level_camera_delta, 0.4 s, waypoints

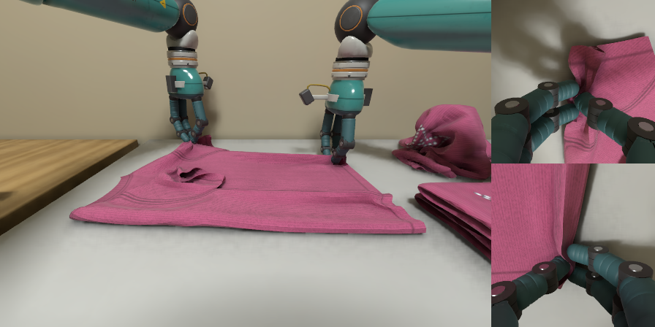R 184 151 402, 0 100 0, 0 0 100, 0, tips 0 -11 144, 12 3 146, -12 1 146. L -129 129 470, -1 100 1, 82 1 -57, 0, tips 0 10 145, 12 -3 147, -12 -1 145. Base. Head 0 23. Camera 172, 0 39 92, 100 0 0

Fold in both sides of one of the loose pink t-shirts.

R500491500502500500501t500527484i500479488m500477486 L497485494501513500501t500470481i500523486m500520488
